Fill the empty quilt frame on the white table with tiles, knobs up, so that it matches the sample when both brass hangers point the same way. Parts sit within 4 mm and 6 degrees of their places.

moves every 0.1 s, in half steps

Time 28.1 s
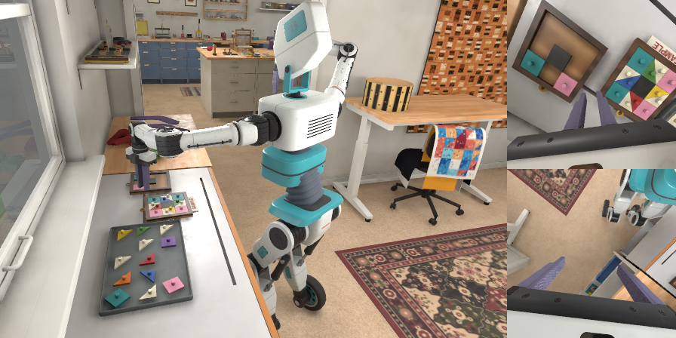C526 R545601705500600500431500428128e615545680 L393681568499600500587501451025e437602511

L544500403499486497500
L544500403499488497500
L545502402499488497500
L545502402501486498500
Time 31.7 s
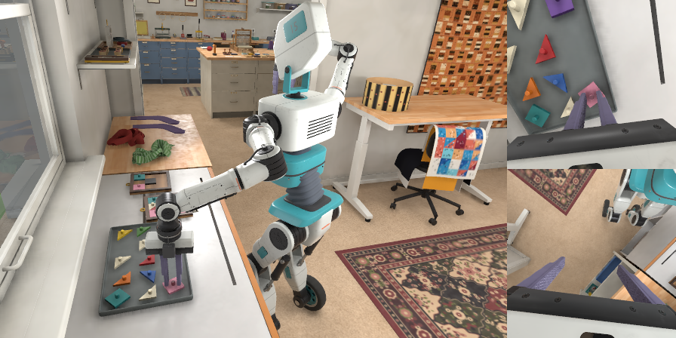C526 R545600705500600500431500428128e615545680 L450688444500600500599500512025e517596467

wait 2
L499500502500500500475
L500502500
L500502500e496488500
Le496486500
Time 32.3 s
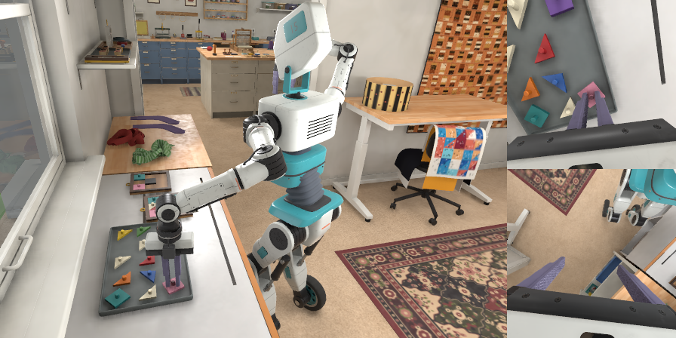C526 R545600705500600500431500428128e615545680 L450689444500600500599500512017e517595467

hold
hold
hold
hold
L500484500
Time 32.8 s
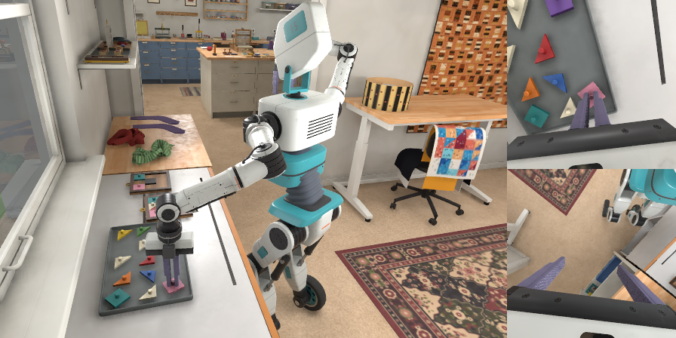C526 R545600705500600500431500428128e615545680 L450689444500600500599500512011e516594467

L499470502
L497464509500502500500
L493466519
L485472541500504500500
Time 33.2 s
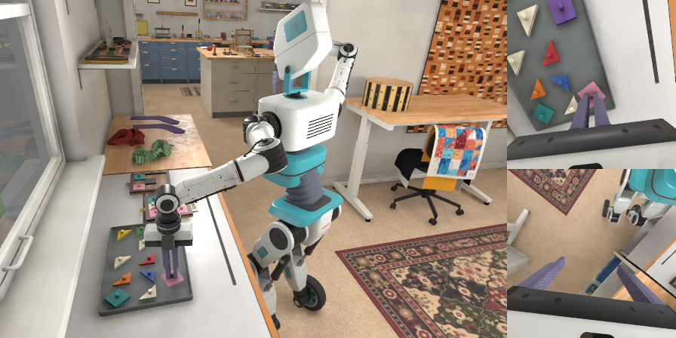C526 R545601705500600500431500428128e615545680 L449683445500600500599500511011e517590467

L476480566500506500500
L466486586500508500500e483490500
L461492599500508500500e473496498
L461498605502506501500e467494498
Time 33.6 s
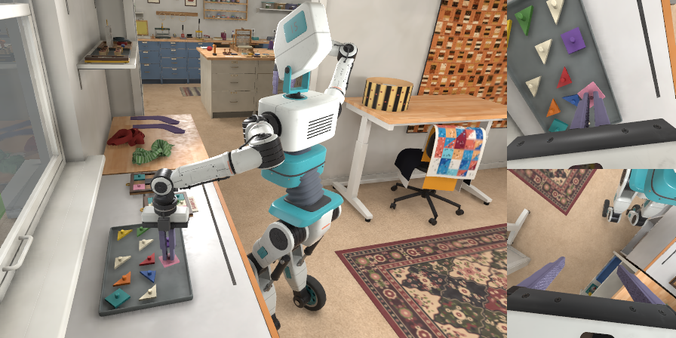C526 R545601705500600500431500428128e615545680 L443678463500600499600500506011e514587467

L461500605502506501500e456496499
L463500606503506499500e447502499
L463500606503506499500e444504501
L463500606502508501500e439508503
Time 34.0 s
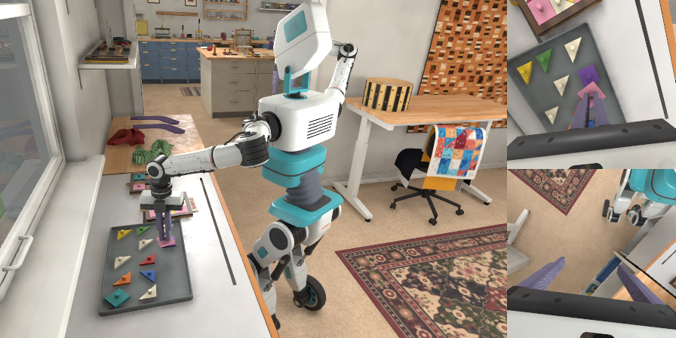C526 R545601705500600500431500428128e615545680 L434678486500600500600500502011e503587467

L465500606500508500500e431510507
L465500606500506500500e426512511
L465500605500506500500e422514516
L467500607502506501500e420518521
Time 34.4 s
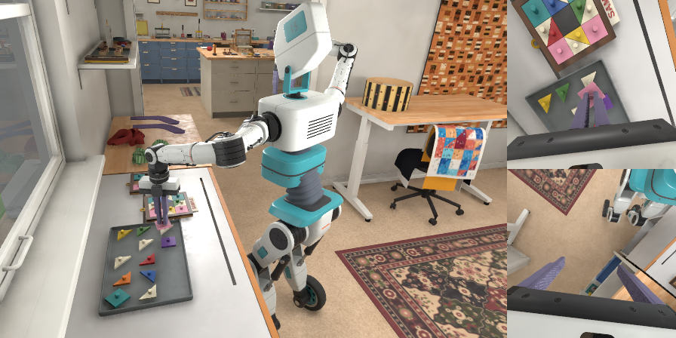C526 R544600705500600500431500428128e615545680 L427678509500600499600500497011e486589470

L467500607502508501500e417524527
L467500607502508501500
L469500608502506501500
L471502607500506500500
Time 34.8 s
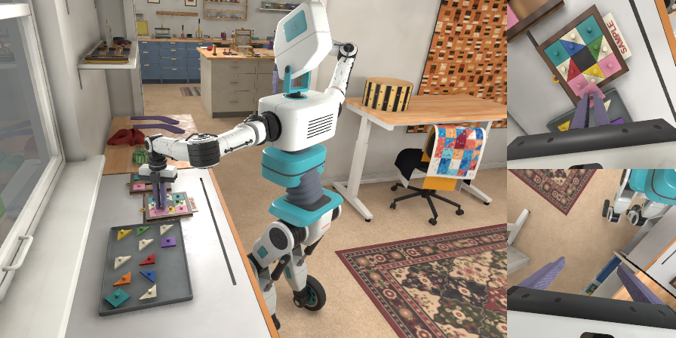C526 R545600705500600500431500428128e615545680 L420678533500600500600500491011e468594477

L471500607499508502500
L469500608501506503500
L470500608502506501500
L473500607500508500500
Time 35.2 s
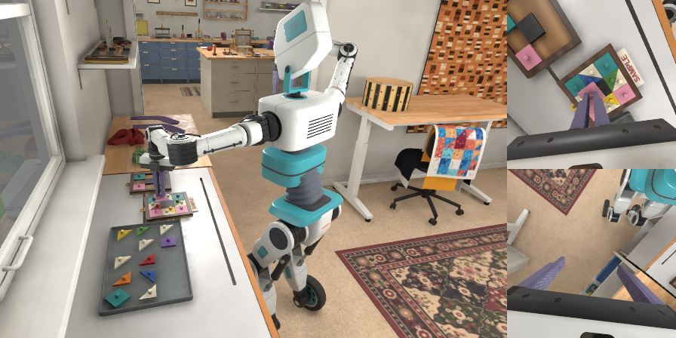C526 R545600705500600500431500428128e615545680 L413679556500600500599500487011e450600491

L472500609502508501500
L472500609502506501500
L474500605501506503500
L478502594499506502500e463514582
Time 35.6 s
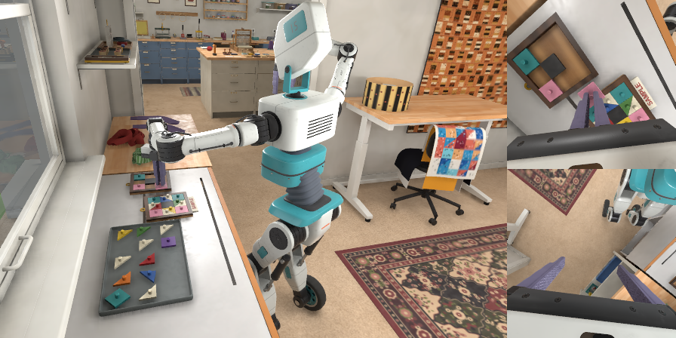C526 R544600705500600500431500428128e615545680 L407678580500600500598500481011e438606511

L483504579500506500500e473508573
L487502557502506501500e483506551
L492506533501504503500e491504531
L496506516
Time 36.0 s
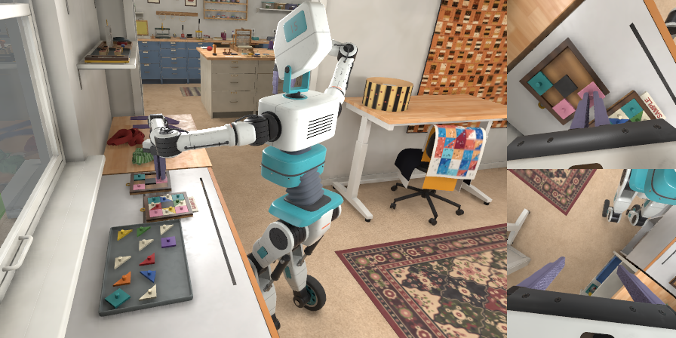C526 R545601705500600500431500428128e615545680 L405680592500600500597500478011e433608523

L498506506
L500506500
hold
hold
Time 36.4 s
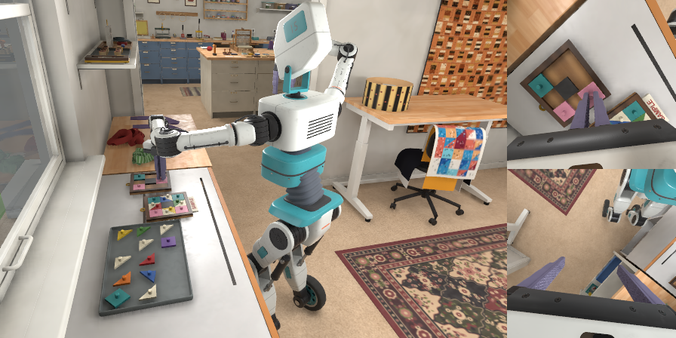C526 R545600705500600500431500428128e615545680 L405680593500600500597500477011e433608524

hold
L498516499
L498530499500502500500
L500532500
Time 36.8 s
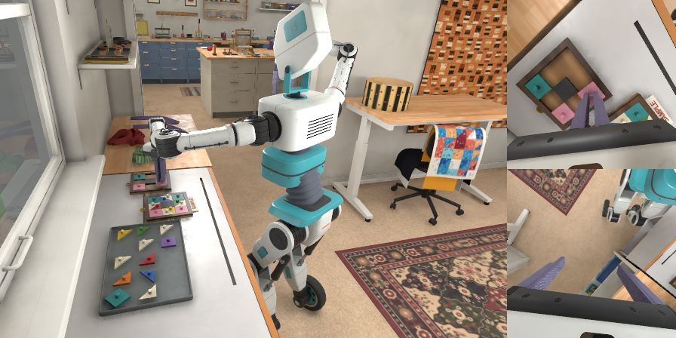C526 R544600705500600500431500428128e615545680 L404685593500600500597500477011e433609524

L503526499500500500510
L503516499500500500506
L500508500
hold
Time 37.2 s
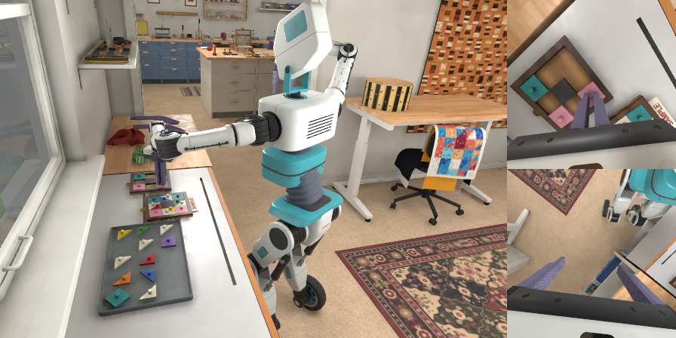C526 R545600705500600500431500428128e615545680 L404687593500600500597500477020e433610524

hold
hold
hold
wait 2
L500486500
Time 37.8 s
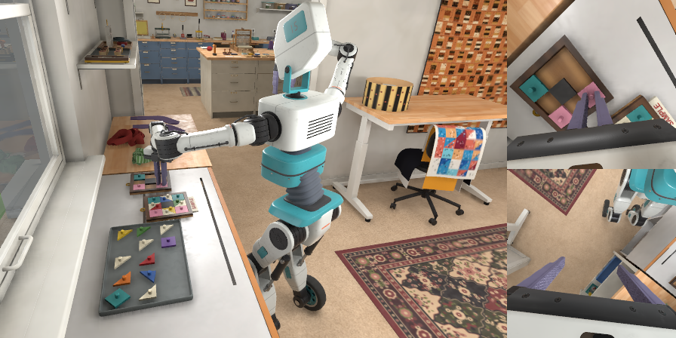C526 R545600705500600500431500428128e615545680 L405687593500600500597500477017e433610524

L501472498500500500508
L501472492500498500500
L501480479500494500500
L501486456501490498500
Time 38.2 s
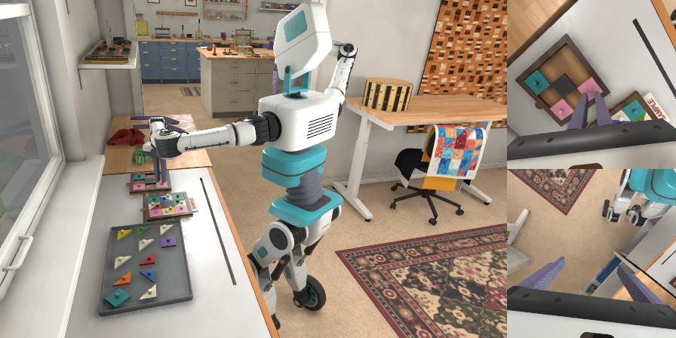C526 R545601705500600500431500428128e615545680 L405682590500600500598500479017e434609522

L504490433501488498500
L506494410500488500500
L506496398500488500500
L506498391500488500500
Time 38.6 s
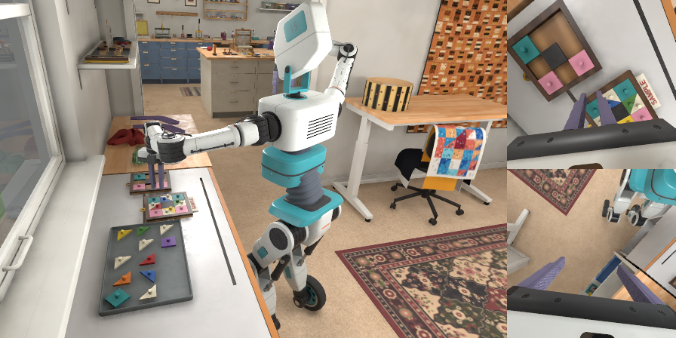C526 R545600705500600500431500428128e615545680 L406681570500600500599500489025e440605506

L506500391498490499500
L506500391498490499500
L506500391501488498500
L506500391501488498500
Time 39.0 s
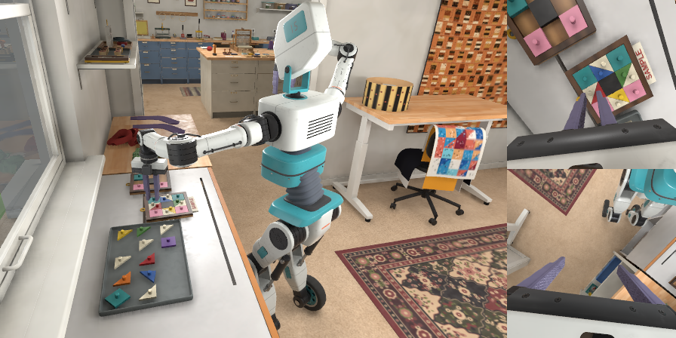C526 R545600705500600500431500428128e615545680 L407681546500600501600500497025e452600490

L504500391498488499500
L506500391498488499500e559482451
L506500391500488500500e561484456
L505500393500488500500
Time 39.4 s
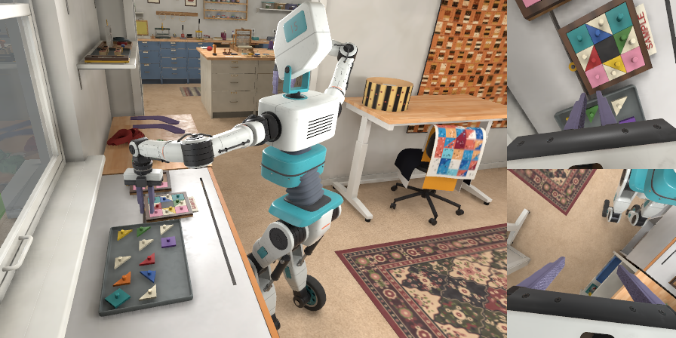C526 R545601705500600500431500428128e615545680 L408681522500600501600500506025e465595479

L506500391498488499500
L505500393498488499500
L504500391500488500500
L504500391500488500500
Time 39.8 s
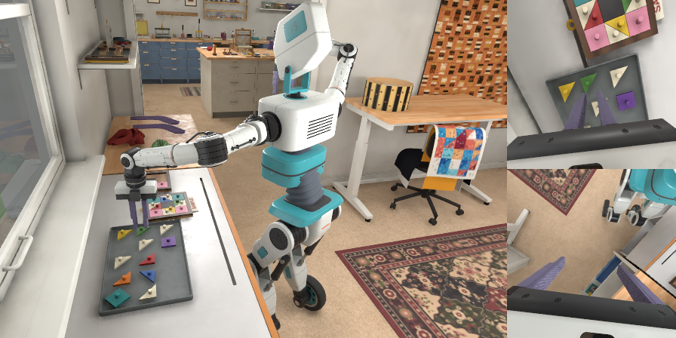C526 R545600705500600500431500428128e615545680 L409681502500600501599500514025e475591473

L506500391498488499500e535498485
L506500391498488499500
L506500391499488502500
L506500391499488502500
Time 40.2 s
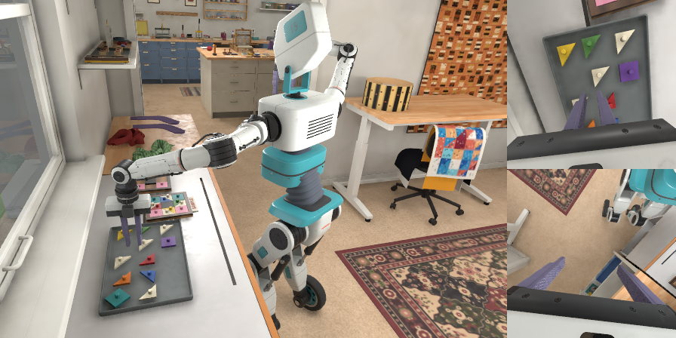C526 R544600705500600500431500428128e615545680 L411681478500600501597500523025e482590471

L506500391498488499500
L506500391498488499500
L505500393500488500500e496516500
L506500391500488500500e486524503
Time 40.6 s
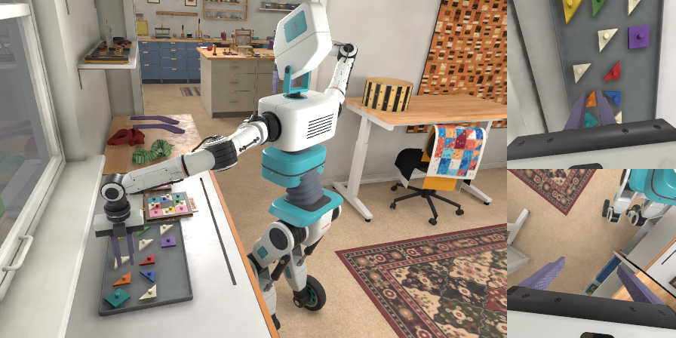C526 R545601705500600500431500428128e615545680 L412681451500600501594499533025e482592471

L505504395497488501500
L503506405497488501500
L502508420498490499500
L502512443498490499500
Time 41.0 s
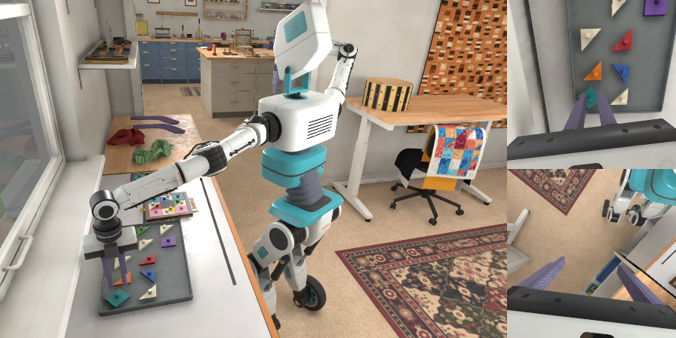C526 R545600704500600500431500428128e615545680 L413682432500600501591499540025e474598473

L500512466497492501500
L500508483
L500502494
hold
